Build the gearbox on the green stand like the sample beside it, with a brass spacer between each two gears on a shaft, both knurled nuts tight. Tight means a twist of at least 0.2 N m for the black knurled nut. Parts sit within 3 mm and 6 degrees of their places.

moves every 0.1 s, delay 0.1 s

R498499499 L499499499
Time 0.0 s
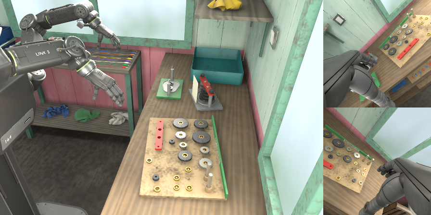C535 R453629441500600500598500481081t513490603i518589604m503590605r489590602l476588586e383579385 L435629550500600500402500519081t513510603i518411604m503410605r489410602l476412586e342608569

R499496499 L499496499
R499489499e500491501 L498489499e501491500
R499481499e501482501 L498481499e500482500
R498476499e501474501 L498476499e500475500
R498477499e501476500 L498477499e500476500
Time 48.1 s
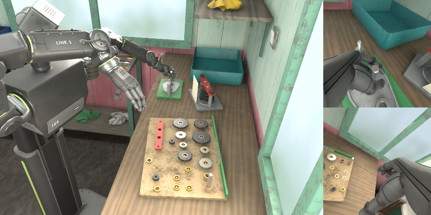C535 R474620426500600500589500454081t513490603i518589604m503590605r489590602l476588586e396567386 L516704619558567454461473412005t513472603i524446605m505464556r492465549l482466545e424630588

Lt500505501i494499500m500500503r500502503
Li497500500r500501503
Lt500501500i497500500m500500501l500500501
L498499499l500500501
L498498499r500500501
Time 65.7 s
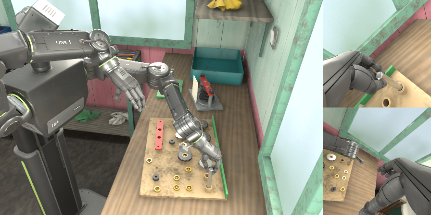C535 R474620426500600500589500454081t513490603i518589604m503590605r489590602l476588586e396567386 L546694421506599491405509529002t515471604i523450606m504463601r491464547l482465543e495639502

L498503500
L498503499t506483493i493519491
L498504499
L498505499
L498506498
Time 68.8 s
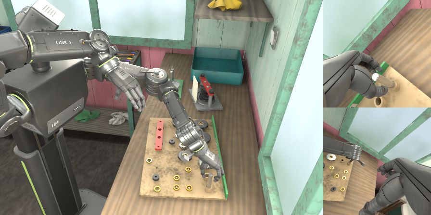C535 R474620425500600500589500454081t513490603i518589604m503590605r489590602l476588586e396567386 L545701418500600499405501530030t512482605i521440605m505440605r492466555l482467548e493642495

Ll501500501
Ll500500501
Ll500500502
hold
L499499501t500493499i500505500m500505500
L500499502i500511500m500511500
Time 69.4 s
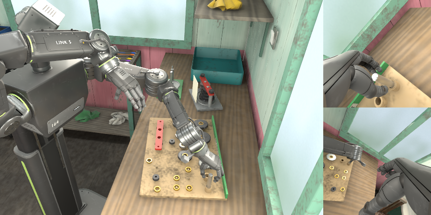C535 R474620426500600500589500454081t513490603i518589604m503590605r489590602l476588586e396567386 L545701418500600500405500530030t512482605i520440605m505440605r492466555l482467550e493642494

Lt500494500m500508500
Lt500496500i499505500m500505500
Li499502500m500502500
Lt500496500
Lt500497499i500502499m500502499
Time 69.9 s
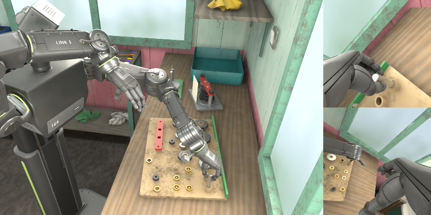C535 R474620425500600500589500454081t513490603i518589604m503590605r489590602l476588586e396567386 L546701418500600500405500530013t512475604i520449605m505449605r492466555l482467550e493642494

Lt501493497i499505498m500504498r500500498l500500498
Lt501488496i499507498m500506497l501500498
Lr500500497
Ll501500498
L499499501i499507498r500500498
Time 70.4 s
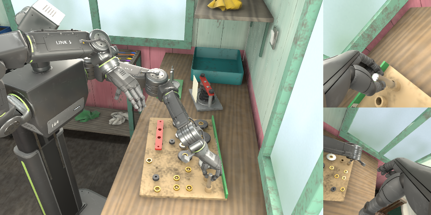C535 R474620425500600500589500454081t513490603i518589604m503590605r489590602l476588586e396567386 L546701418500600500405500530009t513472604i520451605m505451605r492466553l483467548e493642494

Lr500500498l500500498
Lr500500498l500500498
hold
Lr500500498l500500498
hold
hold
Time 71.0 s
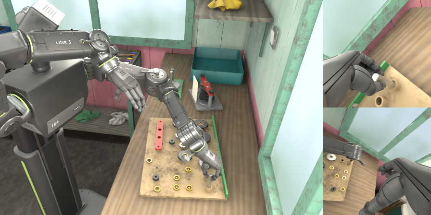C535 R474620425500600500589500454081t513490603i518589604m503590605r489590602l476588586e396567386 L546701418500600500405500530009t512473604i520451605m505451605r492466550l482467545e493642494

L499497500r500499498l500499499
L499494500
L499490500
L498486501
L498483501
L498481501r499499499l500499499
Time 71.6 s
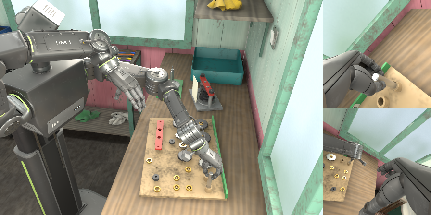C535 R474620425500600500589500454081t513490603i518589604m503590605r489590602l476588586e396567386 L546698418500600500405500530009t512473604i520451605m505451605r492466548l482466543e493641494

L499480500e501488498
L499480500
L499482500
L498485500
L498490500
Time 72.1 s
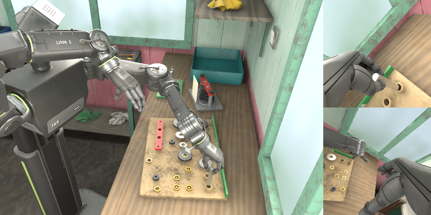C535 R474620425500600500589500454081t513490603i518589604m503590605r489590602l476588586e396566386 L546691418500600500405500530009t512473604i520451605m505451604r491465547l482465542e493637495

hold
hold
hold
L499498501
hold
L498498506t502489496i498507497r500499500
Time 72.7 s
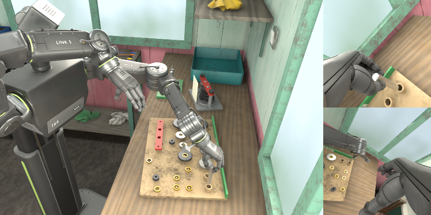C535 R474620425500600500589500454081t513490603i518589604m503590605r489590602l476588586e396566386 L546690418500600500405500530009t512473604i520451605m505451604r491465547l482465542e494636495

L496497515
L494495530500499500500
L491493544
L489492556
L488491564500498500500e500492564
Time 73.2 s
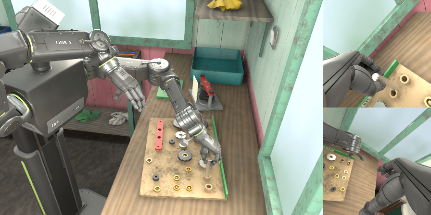C535 R474620425500600500589500454081t513490603i518589604m503590605r489590602l476588586e396566386 L544688428501600500404501530009t513473604i519451605m505451604r491464547l482465542e495635504

L487491569e496491567
L486491571500498501500
L486491572500498501500
L486490572
L486490572500498500500
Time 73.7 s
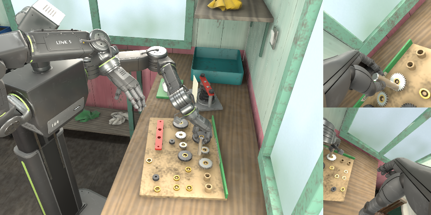C535 R474620426500600500589500454081t513490603i518589604m503590605r489590602l476588586e396567386 L539685455501600499404501527009t513473604i519451605m505451604r491464547l482465542e493632531

L486490571
L486491571500498500500
L486491571
L486491571501498501500
L486490571t502489497m500504499
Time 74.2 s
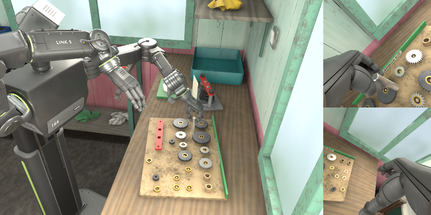C535 R474620426500600500589500454081t513490603i518589604m503590605r489590602l476588586e396567386 L534682484501600498403502525009t513473604i519451605m505451604r491464547l482465542e480632557

L486490571500498500500
L486490571500498500500
L485491571
L486490571500498500500
L486490571e445505527
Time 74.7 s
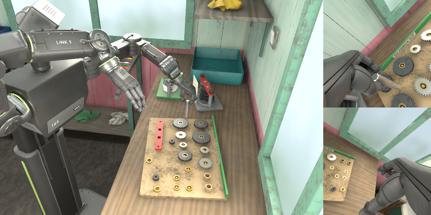C535 R474620426500600500589500454081t513490603i518589604m503590605r489590602l476588586e396567386 L529678512501600498403501523009t513473604i519451605m506451605r491464547l482465542e460632576

L486490571500498500500e447507522
L486490570e450510518
L486491570500498500500
L486491570
L486491570500498500500
